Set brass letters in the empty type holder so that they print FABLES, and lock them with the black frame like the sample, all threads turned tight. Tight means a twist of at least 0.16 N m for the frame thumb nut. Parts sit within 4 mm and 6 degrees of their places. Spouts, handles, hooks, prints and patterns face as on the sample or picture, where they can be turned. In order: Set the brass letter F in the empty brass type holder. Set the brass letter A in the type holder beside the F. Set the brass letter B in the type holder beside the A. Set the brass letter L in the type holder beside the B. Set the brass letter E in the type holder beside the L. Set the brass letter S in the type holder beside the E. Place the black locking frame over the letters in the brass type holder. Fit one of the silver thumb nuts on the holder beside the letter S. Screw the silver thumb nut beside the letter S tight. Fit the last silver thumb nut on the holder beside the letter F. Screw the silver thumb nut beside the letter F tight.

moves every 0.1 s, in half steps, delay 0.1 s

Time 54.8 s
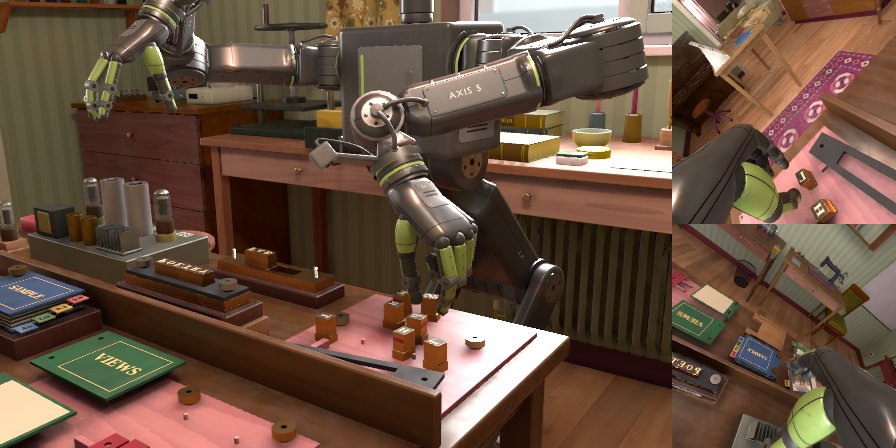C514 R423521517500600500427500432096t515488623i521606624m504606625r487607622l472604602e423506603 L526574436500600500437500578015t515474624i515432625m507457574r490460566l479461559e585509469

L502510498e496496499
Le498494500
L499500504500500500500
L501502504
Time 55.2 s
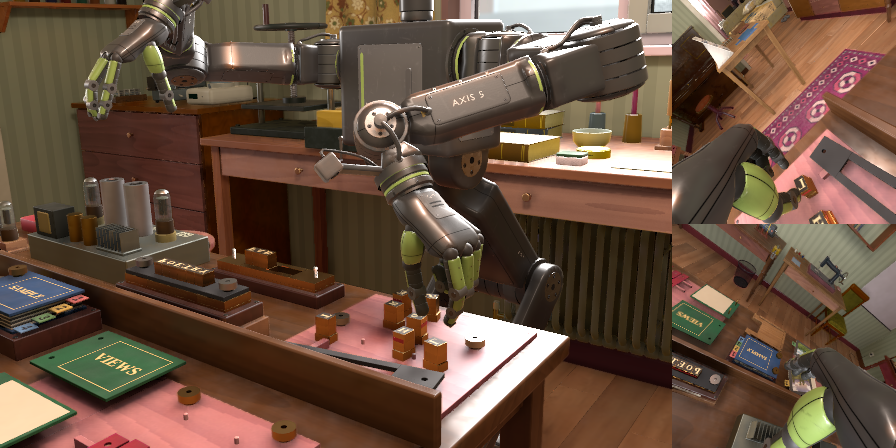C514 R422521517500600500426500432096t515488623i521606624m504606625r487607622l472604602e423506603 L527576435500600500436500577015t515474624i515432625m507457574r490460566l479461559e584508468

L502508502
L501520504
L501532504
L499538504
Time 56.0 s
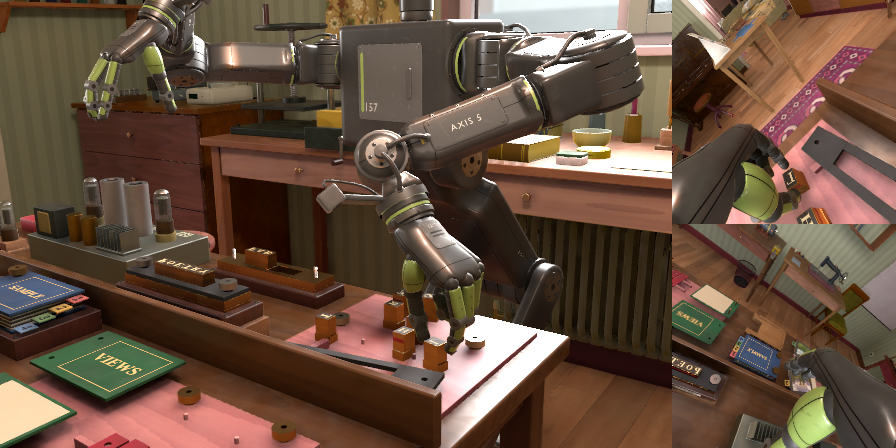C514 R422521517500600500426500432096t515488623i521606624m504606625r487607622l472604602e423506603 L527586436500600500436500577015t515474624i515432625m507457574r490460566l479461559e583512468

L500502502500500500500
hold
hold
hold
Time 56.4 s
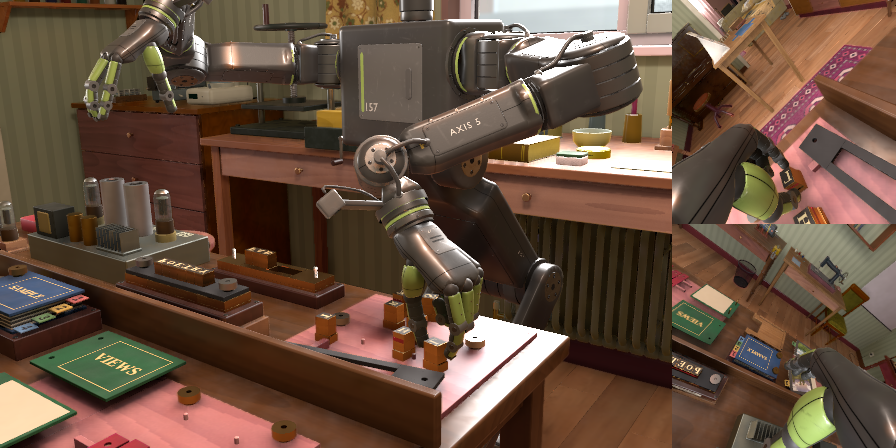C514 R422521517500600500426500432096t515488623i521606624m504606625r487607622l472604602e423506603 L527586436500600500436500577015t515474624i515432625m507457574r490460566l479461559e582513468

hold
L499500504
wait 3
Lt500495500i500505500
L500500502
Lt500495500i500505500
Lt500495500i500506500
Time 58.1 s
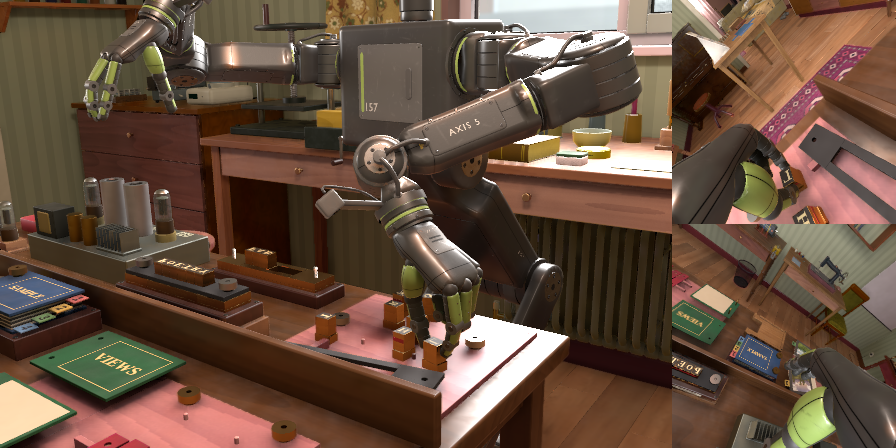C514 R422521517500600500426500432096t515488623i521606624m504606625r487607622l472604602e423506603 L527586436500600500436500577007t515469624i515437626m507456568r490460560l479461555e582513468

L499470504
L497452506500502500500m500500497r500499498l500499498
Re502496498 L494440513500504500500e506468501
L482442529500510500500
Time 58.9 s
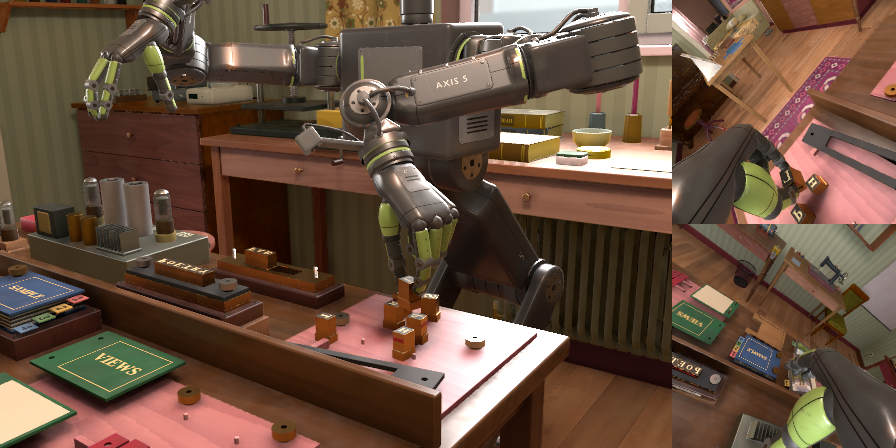C514 R423520517500600500426500432096t515488623i521606624m504606625r487607622l472604602e423506603 L519570448500600500450500586008t515469624i515437626m507455563r490459557l478459551e583506468

L436498594500550500500e458486498
L436500592500554500500e455486500
L438502592500556500500
L438500592500558500500
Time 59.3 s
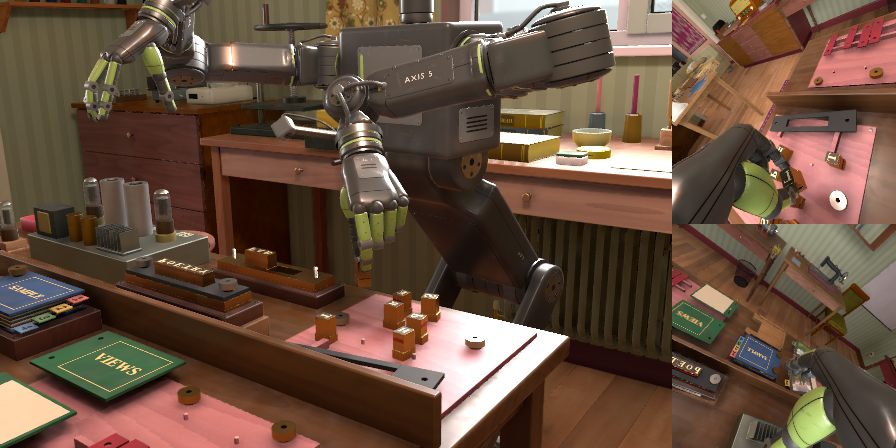C514 R422521517500600500426500432096t515488623i521606624m504606625r487607622l472604602e423506603 L504569470500600500491500600008t515469624i516438626m507455563r490458556l478458551e571504468

L438500592502558500500
L438500590502556500500
L438500590500554500500e439492509
L438502592500550500500e435486512
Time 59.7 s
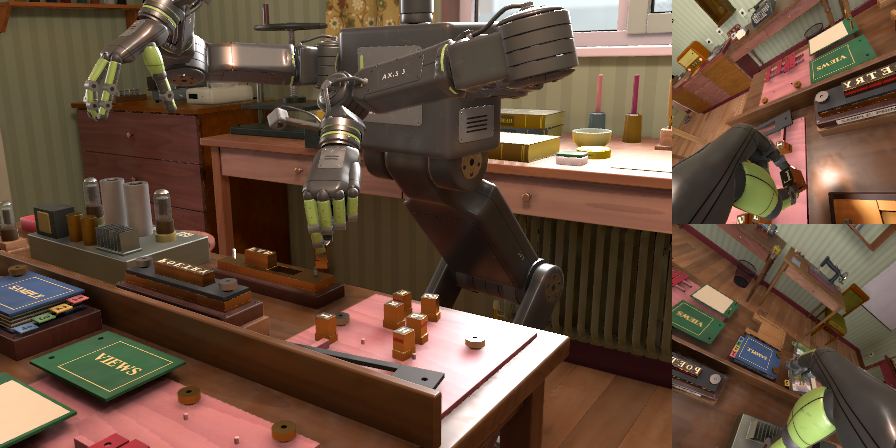C514 R422521517500600500427500432096t515488623i521606624m504606625r487607622l472604602e423506603 L491569489501600500532500595008t515469624i516438626m507455563r490458556l478458551e559503469

L438502592500546502500e430490517
L444504585500538500500e431498520
L452506574502528500500e437500521
L463510558502518500500e447502521
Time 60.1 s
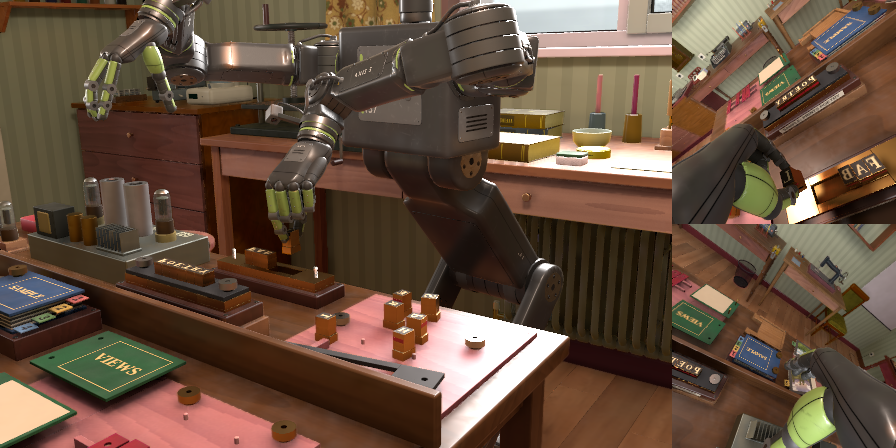C514 R422521518500600500426500432096t515488623i521606624m504606625r487607622l472604602e423505603 L480570506501600500556500583008t515469624i516438626m507455563r490458556l478458551e548502472

L474506540500512502500t502491498r500499499
L485506524
L494502509
hold
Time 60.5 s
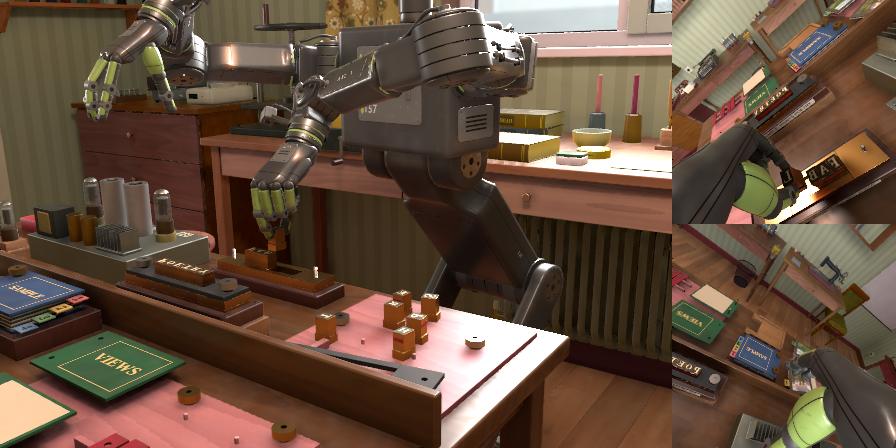C514 R422521518500600500426500432096t515488623i521606624m504606625r487607622l472604602e423506603 L475571513501600500562500578008t515469624i516438625m507455563r490457556l478458550e539503476

hold
hold
hold
L504502501
hold
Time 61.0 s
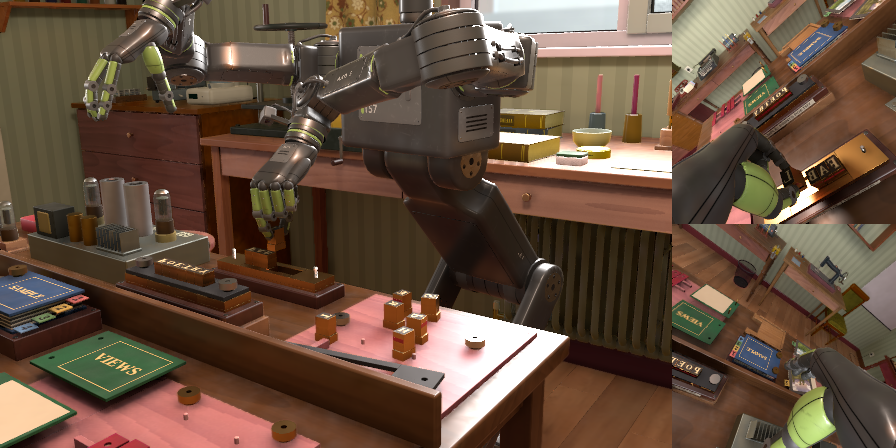C514 R422521518500600500426500432096t515488623i521606624m504606625r487607622l472604602e423506603 L475571513500600500562500579008t515469624i516438625m507455563r490457556l478458550e539504476

hold
L502502500
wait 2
L502516500
L500532498500502502500
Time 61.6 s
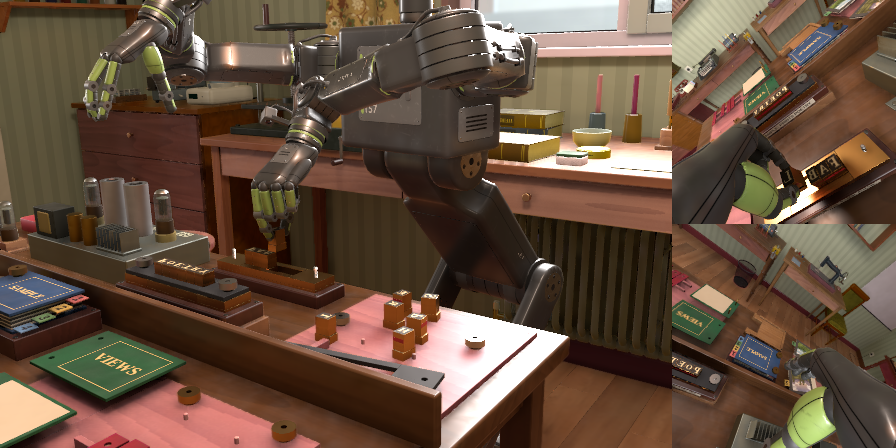C514 R422521518500600500426500432096t515488623i521606624m504606625r487607622l472604602e423506603 L475572513500600500562500579008t515469624i516438625m507455563r490457556l478458550e539504476

L500536500
L500530500
L500524502
L502520502
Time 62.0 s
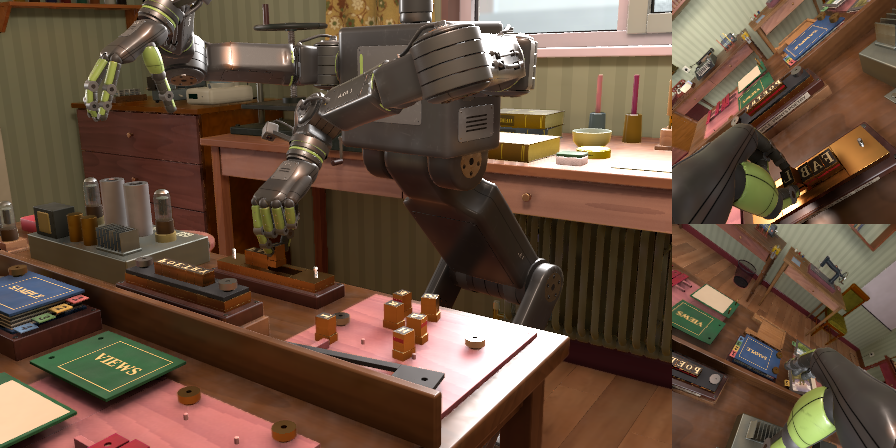C514 R422521518500600500426500432096t515488623i521606624m504606625r487607622l472604602e423506603 L474579513500600500563500578008t515469624i516438625m507455563r490457556l478458550e538509476

L502518502
L500516502
L500512502e498494500
hold
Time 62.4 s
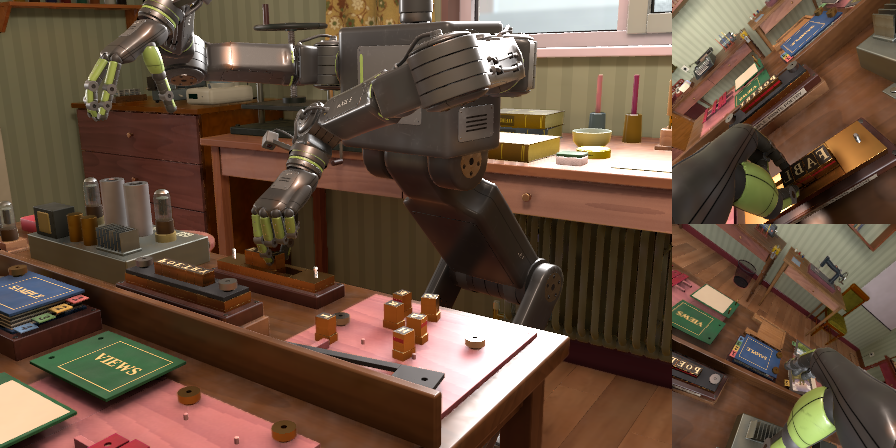C514 R422521518500600500426500432096t515488623i521606624m504606625r487607622l472604602e423506603 L474582513499600500563500578008t515469624i516438625m507455563r490457556l478458550e537510476

hold
Lt501493498i501507498
Lt500498499i500502499
Lt500501500i500499500
Lt500503500i500497500
Lt500503500i500497500
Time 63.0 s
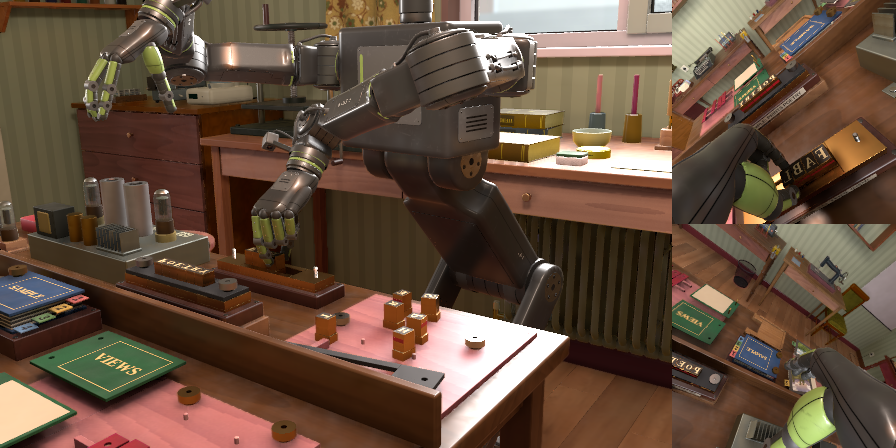C514 R422521518500600500426500432096t515488623i521606624m504606625r487607622l472604602e423506603 L474582513499600500563500578010t515471624i516436625m507455563r490457556l478458550e537510476

hold
Lm500501504r500501502l500501501
L502500500m500501506r500502506l501502505
Li499500500m499500507r500501504l500502504
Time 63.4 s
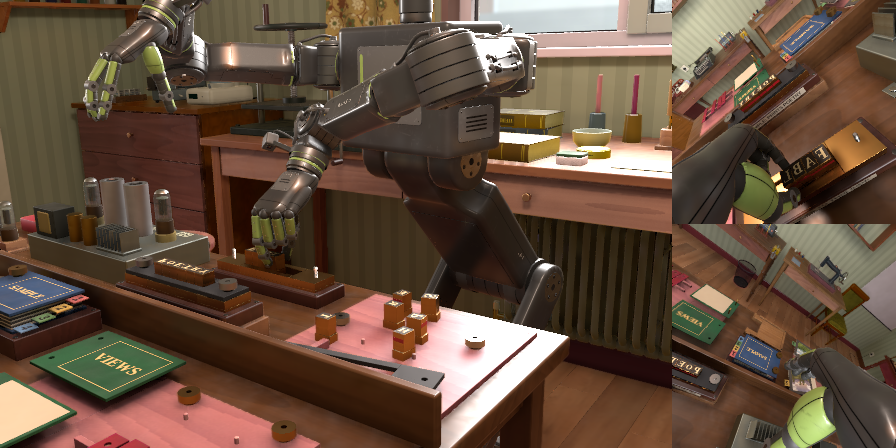C514 R422521518500600500426500432096t515488623i521606624m504606625r487607622l472604602e423506603 L474582513500600500563500578013t515473624i516434625m507456566r490459558l478459552e537510476

L502498500m499500503r500502504l501501506
L502496500m500500502r500501505
L502486500m500500502l501501504
L507474497r500499503l500500502
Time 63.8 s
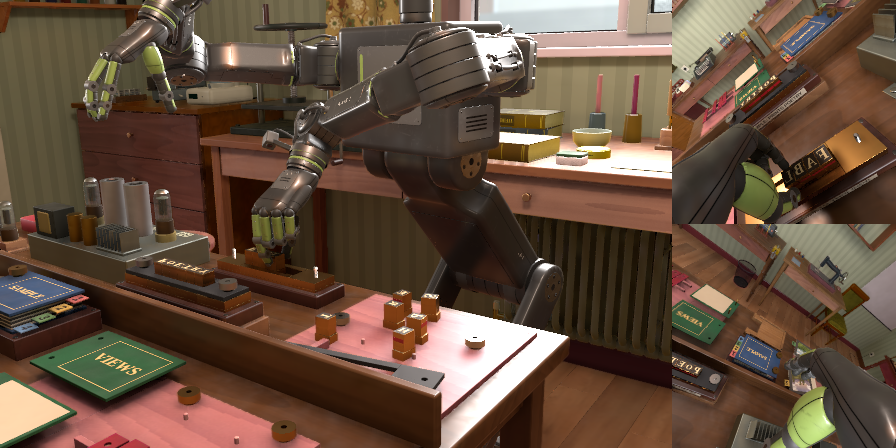C514 R422521518500600500427500432096t515488623i521606624m504606625r487607622l472604602e423506603 L474580513500600500563500578013t515473624i515433625m506457570r490460564l479461558e538509476

L521468488m500500502r500500502l500500501
L539470475m500500502r500500501
L559478456502504500500m500500502
L576486443502506500500m500500502e614480468
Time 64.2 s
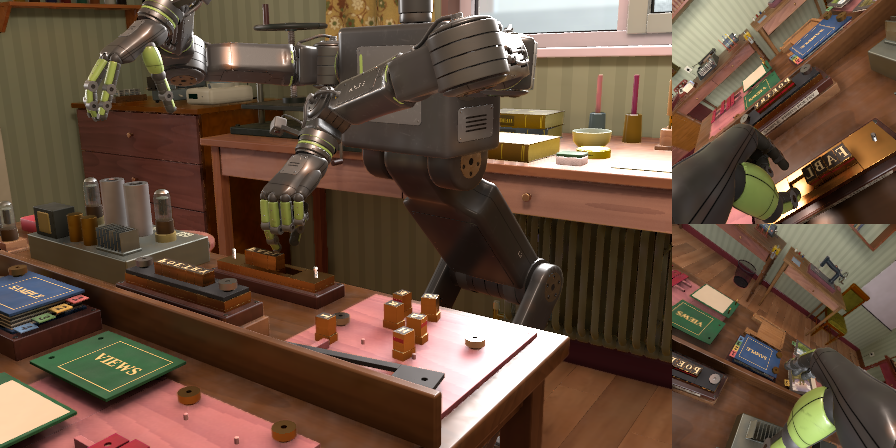C514 R422521518500600500426500432096t515488623i521606624m504606625r487607622l472604602e423506603 L482574507499600500563500577013t515473624i515434625m506457573r490460566l478461559e549505472

L587494437500506500500e629486475
L589498437498506498500e637490483
L589500435500508498500e647500499
L587500437500508500500e650508514
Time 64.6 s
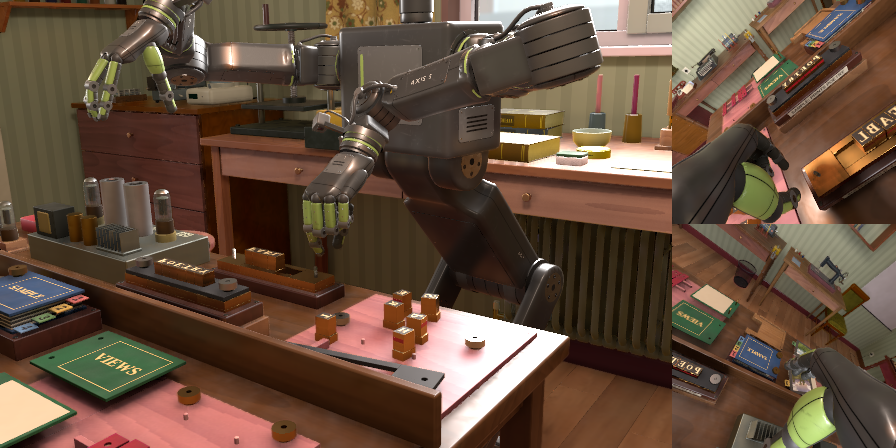C514 R422520517500600500427500432096t515488623i521606624m504606625r487607622l472604602e423505603 L500572493500600501567500574013t515473624i515434625m507457574r490460566l478461559e578504468

L585502438500506500500e650512526
L580502442500506500500e633516539
L568504450
L554510461498502500500
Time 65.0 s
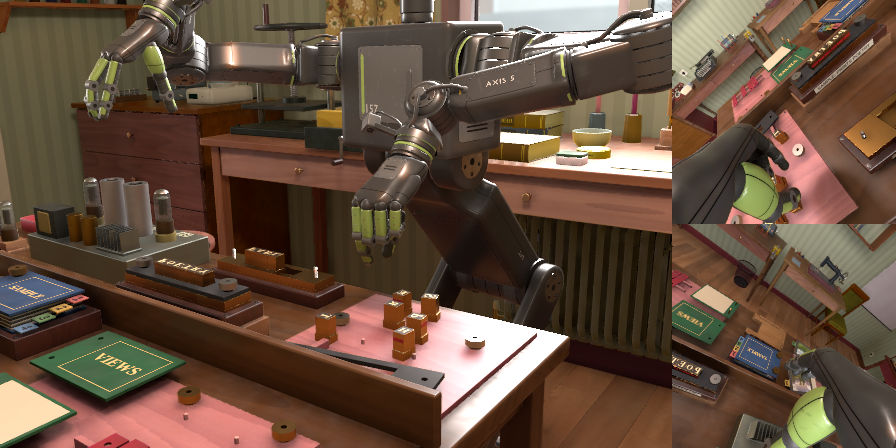C514 R423520517500600500427500432096t515488623i521606624m504606625r487607622l472604602e423505603 L517572480499600501570500571013t515473624i515434625m507457574r490460566l478461559e607508475

L533518478498502498500
L516520491
L505514497
hold
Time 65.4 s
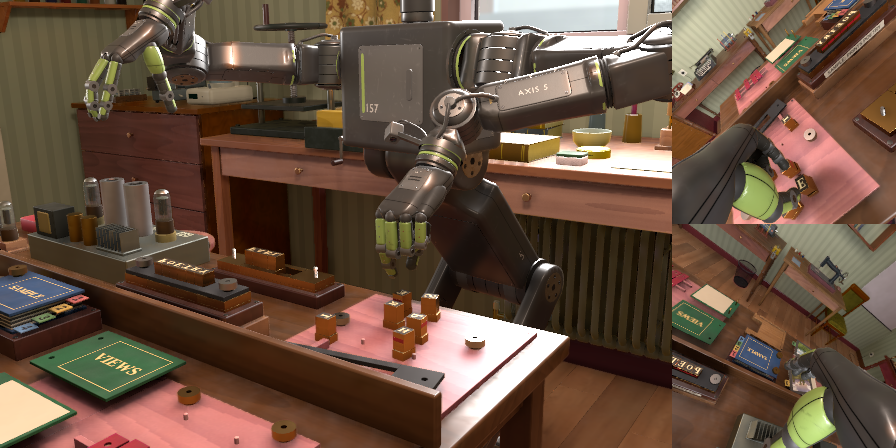C514 R422521517500600500427500432096t515488623i521606624m504606625r487607622l472604602e423506603 L521576477500600500571499570013t515473624i515434625m507457574r490460566l478461559e612510478

hold
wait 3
L497500504
hold
hold
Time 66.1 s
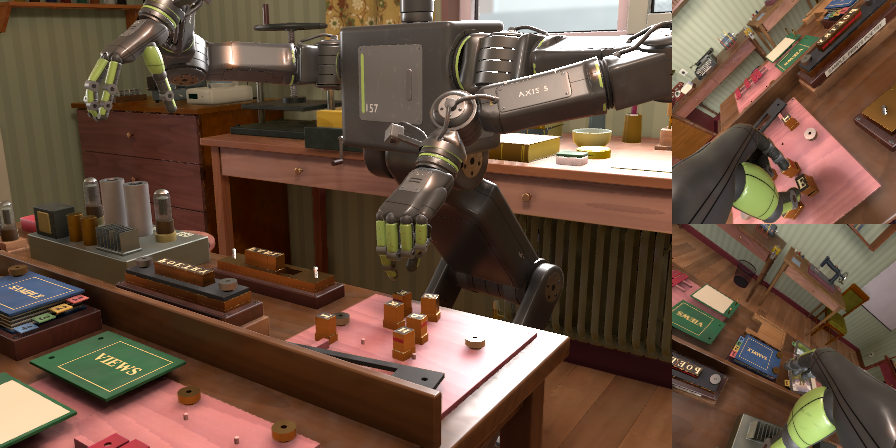C514 R422521517500600500426500432096t515488623i521606624m504606625r487607622l472604602e423505603 L521576477500600500571500570013t515473624i515434625m507457574r490460566l478461559e612510478

L499502504
hold
L501504504
L501516504
L503528505
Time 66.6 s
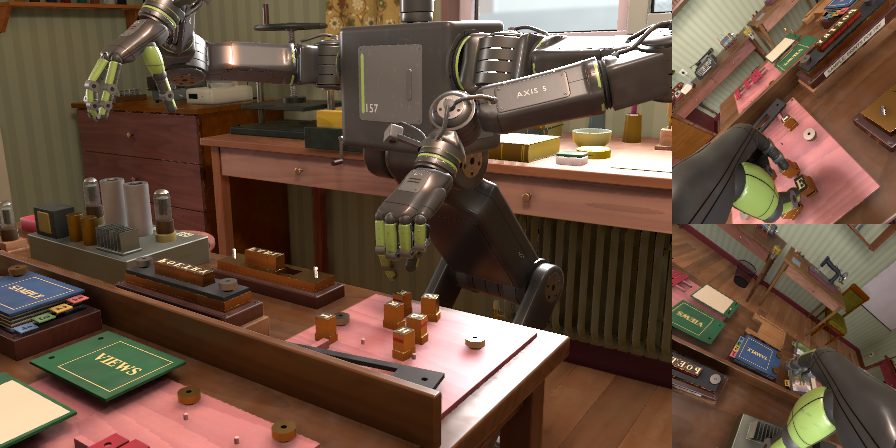C514 R423521517500600500426500432096t515488623i521606624m504606625r487607622l472604602e423505603 L521577477500600500571500570013t515473624i515434625m507457574r490460566l478461559e612510478

L504536503500502502500
L501538504
L502532502
L500524502
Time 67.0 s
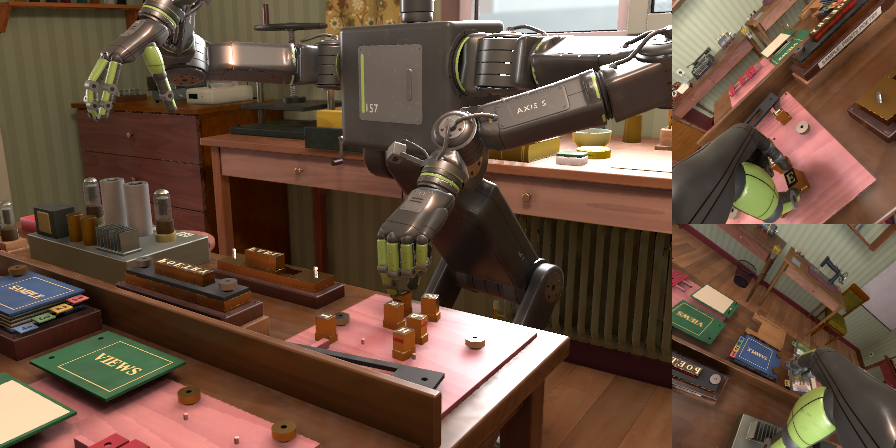C514 R423521517500600500426500432096t515488623i521606624m504606625r487607622l472604602e423505603 L522584477500600500572500570013t515473624i515434625m507457574r490460566l478461559e611512478

hold
L499504504
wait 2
Lt500495500i501505500
hold
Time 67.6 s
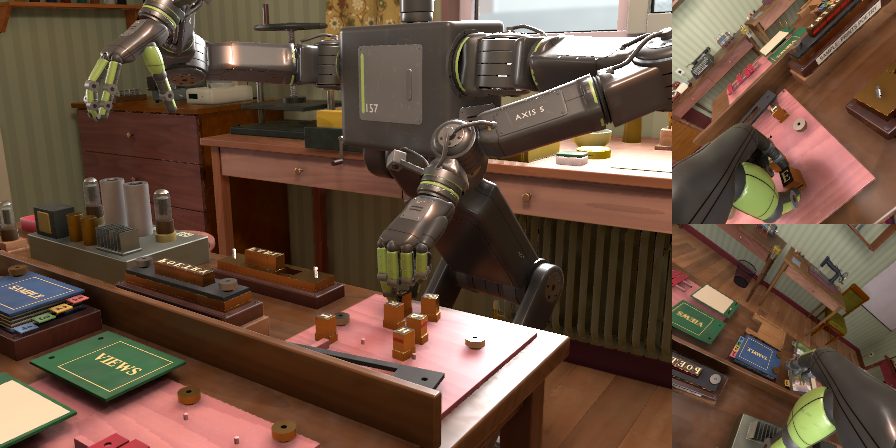C514 R423521517500600500426500432096t515488623i521606624m504606625r487607622l472604602e423505603 L521586477500600500572500570013t515473624i515434625m507457574r490460566l478461559e611512477

Lt500495500i501506500
Lt500499499i500502499
Lt500495498i500506498m500500499r500500499l500500499
Lt501491497i501509497m500500497r500500497l501500497
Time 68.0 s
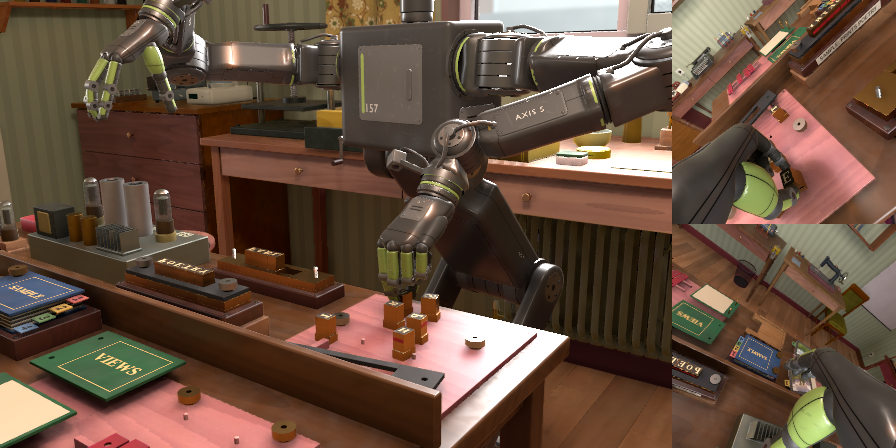C514 R422521517500600500426500432096t515488623i521606624m504606625r487607622l472604602e423505603 L522586477500600500572500570009t515471624i516437626m507457574r490460566l478461559e611512477

Li501508498
Lm500500497r500500497l501499497
Lm500500497r500500497
Lm500500497l500500498
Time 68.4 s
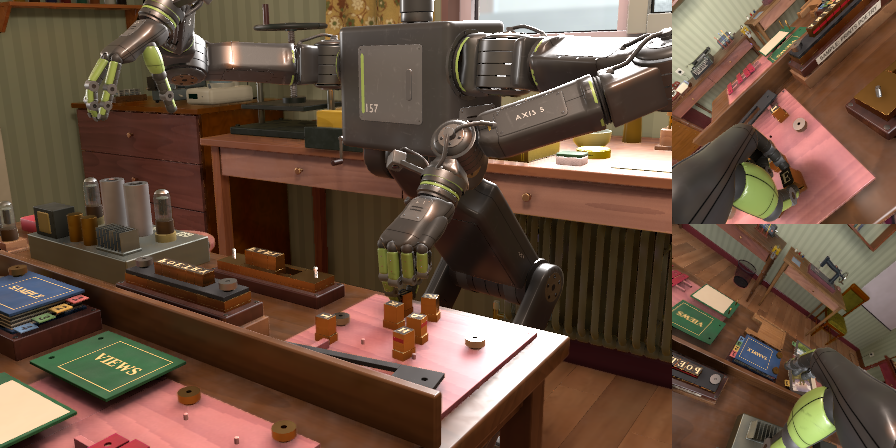C514 R422521517500600500426500432096t515488623i521606624m504606625r487607622l472604602e423505603 L522586477500600500572500570008t515470624i515438625m507456570r490460562l479460556e611512477

Lm500500497r500500497l500500498
L500492502
L500474502m500500497r500499497l500499498
L497456506500504500500
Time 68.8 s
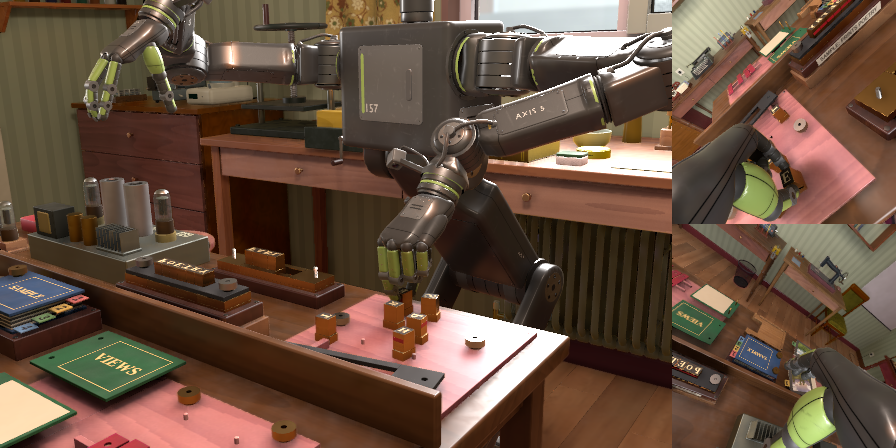C514 R422521517500600500426500432096t515488623i521606624m504606625r487607622l472604602e423505603 L521583477500600500572500570008t515470624i515438625m507456567r490460559l479460553e611512478

L492444509500512500500m500500497l500499498
L483446515500532500500m500499498r500499499
L469454527500556500500
L459468533498574500500
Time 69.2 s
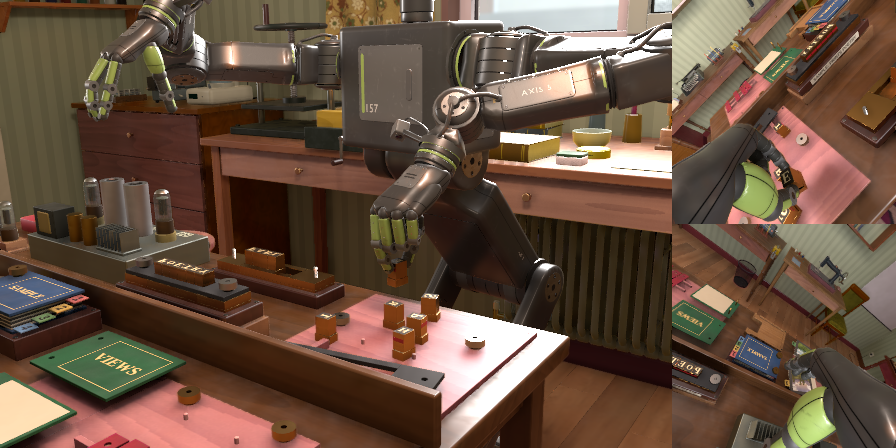C514 R423521517500600500426500432096t515488623i521606624m504606625r487607622l472604602e423505603 L518572480500600500586500551008t515470624i515438625m507456564r490459557l478459551e614510479

L455480536498584500500m500499499r499499499e476478487
Re501504496 L455488534500588500500e465474481
L458494531500588500500e455476477
L462498530500586502500e441488477
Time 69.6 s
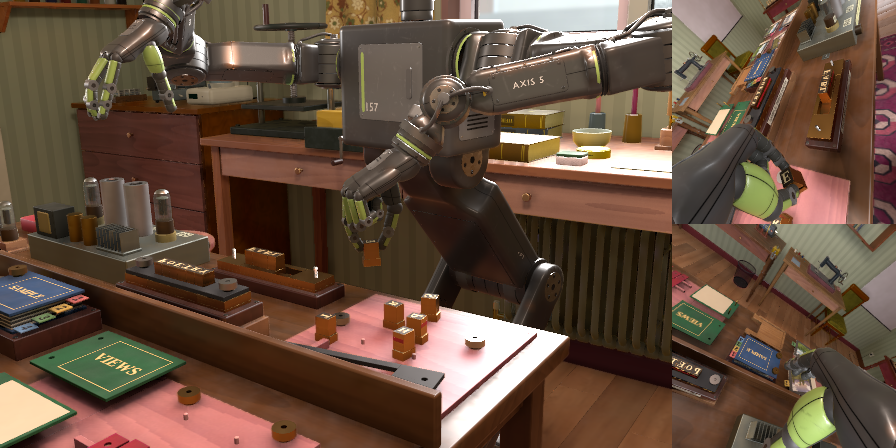C514 R422521517500600500426500432096t515488623i521606624m504606625r487607622l472604602e423507603 L509569487501600500600499491009t515469624i515438625m507455563r490458556l478459551e606506475

L464498530500586502500e438500474
L464500532500590500500e420502473
L464502532500592500500
L462500532500592500500
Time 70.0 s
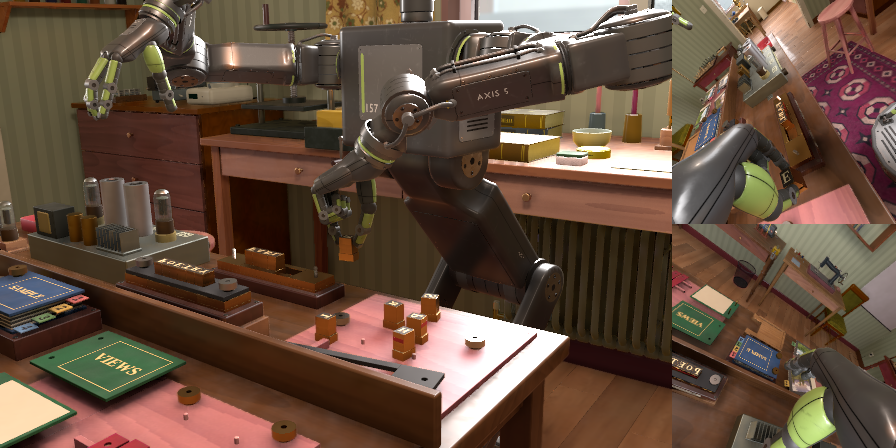C514 R423521517500600500426500432096t515488623i521606624m504606625r487607622l472604602e423506603 L502569492501600500579499439009t515469624i515438625m507455563r490458556l478459551e595506471

L461498533500592502500
L461500533500594502500e383506493
L461502533500594500500e373502503
L459502535500592500500e369498514
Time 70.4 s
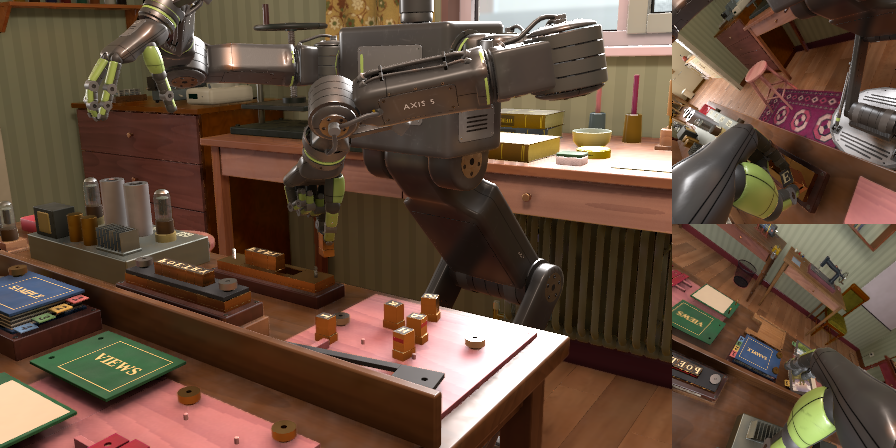C514 R422520517500600500426500432096t515488623i521606624m504606625r487607622l472604602e423506603 L492569499500600500514500401009t515469624i515438625m507455563r490458556l478459551e565508468

L457504537498590500500
L455502536498584500500
L457506535500572500500t500493499r500499499
L462508532500556500500e413494541
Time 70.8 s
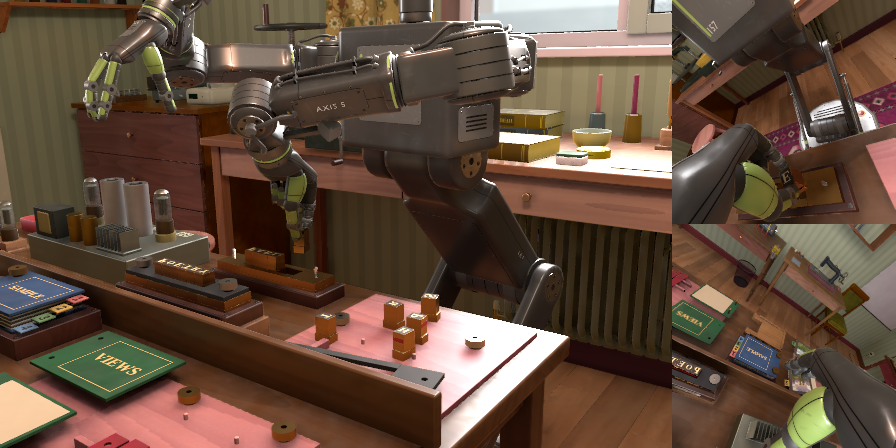C514 R422521518500600500426500432096t515488623i521606624m504606625r487607622l472604602e423506603 L482570507500600501454501411009t515470624i515438625m507455563r490458556l478459551e540510475

L473508525498538500500e439486533
L483504517498522502500e459490523
L493502507
L500502502500502500500
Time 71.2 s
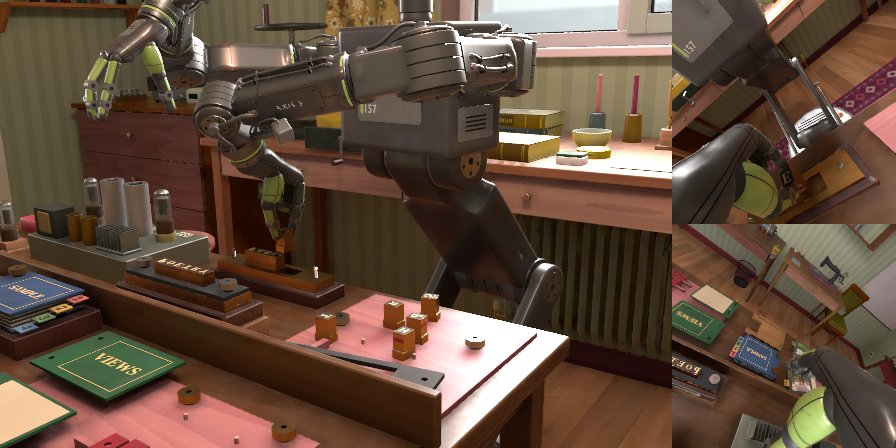C514 R422521518500600500426500432096t515488623i521606624m504606625r487607622l472604602e423506603 L478571511500600500438500422009t515470624i515438625m507455563r490457556l478459551e531508480

hold
hold
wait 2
L504502499
hold
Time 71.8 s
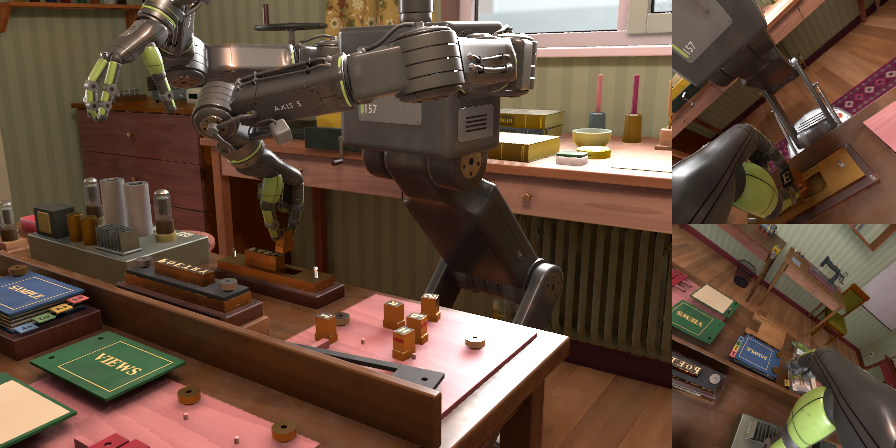C514 R422521518500600500426500432096t515488623i521606624m504606625r487607622l472604602e423506603 L478571511500600500438500422009t515470624i515438625m507455563r490457556l478459551e531508480

hold
hold
L502518502
L500534502500498500500
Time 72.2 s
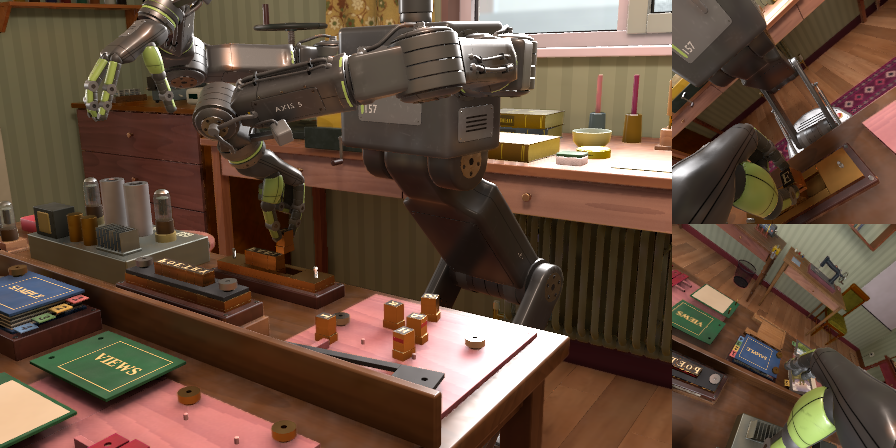C514 R422521518500600500426500432096t515488623i521606624m504606625r487607622l472604602e423506603 L478571510500600500438500422009t515470624i515438625m507455563r490457556l478459551e531509480

L500536502
L500528502500498500500
L500522502
L500520502
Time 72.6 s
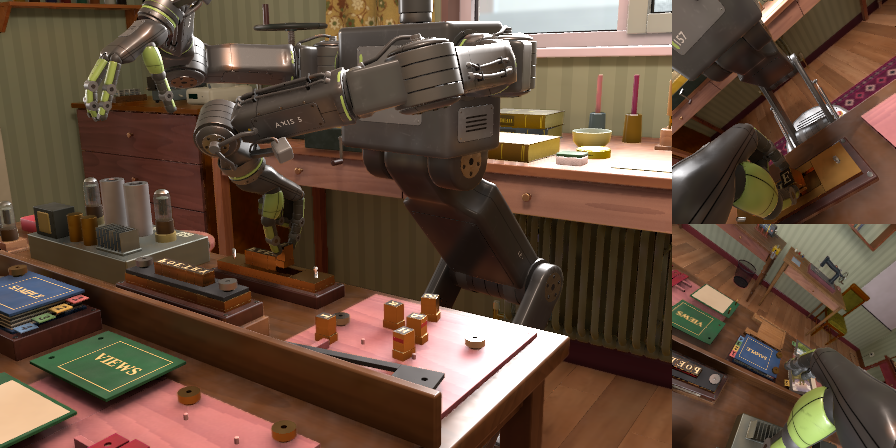C514 R422521518500600500426500432096t515488623i521606624m504606625r487607622l472604602e423506603 L478578511500600500439501421009t515470624i515438625m507455563r490457556l478459551e530513480

L500520502
L500518502
L502512502
hold
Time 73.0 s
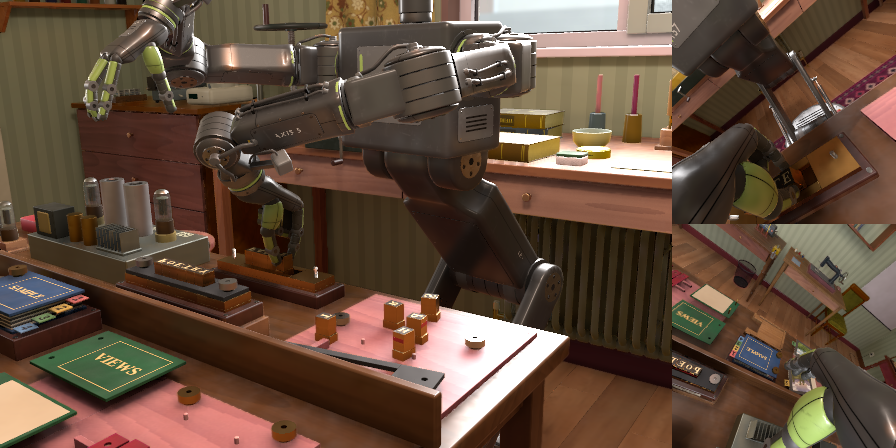C514 R422521518500600500426500432096t515488623i521606624m504606625r487607622l472604602e423506603 L477581511500600500439500421009t515470624i515438625m507455563r490457556l478459551e529515481

hold
hold
Lt501496499i501504499
Lt501500500i500501500
Lt500502500i500498500
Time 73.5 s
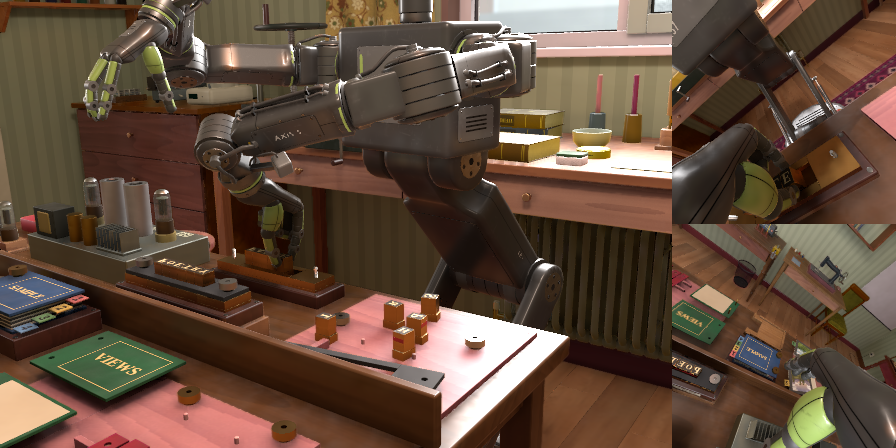C514 R422521518500600500426500432096t515488623i521606624m504606625r487607622l472604602e423506603 L477582511500600500439500421010t515470624i516437626m507455563r490457556l478459551e529515481

Lt500504500i500496500
Li500496500
Lm500501502r500501501l500501501
Lm500501505r500501502l500501504
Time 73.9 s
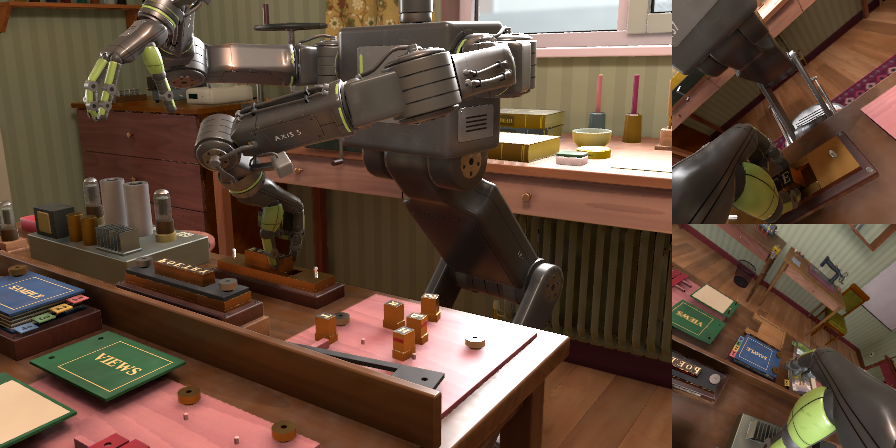C514 R422521518500600500426500432096t515488623i521606624m504606625r487607622l472604602e423506603 L477582511500600500439500421015t515474624i515433626m507455563r490458556l478459551e529515481

Lm500500506r500502506l500501503
L502500500m499500506r500501504l501501506
Lm499500502l501501504e498490502
Lm500500502r500500502l501501504
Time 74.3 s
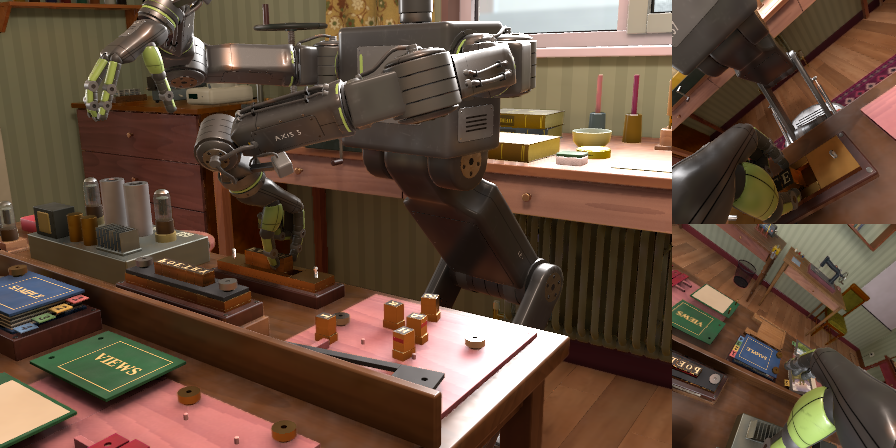C514 R422521518500600500427500432096t515488623i521606624m504606625r487607622l472604602e423506603 L477582511500600500439500421015t515474624i516432626m506456570r490459561l478461557e529515481

L500498502m500500502r500500502
L502492500r500500502
L504478499m500500502r500500502
L518470491500494500500m500500502r500500502
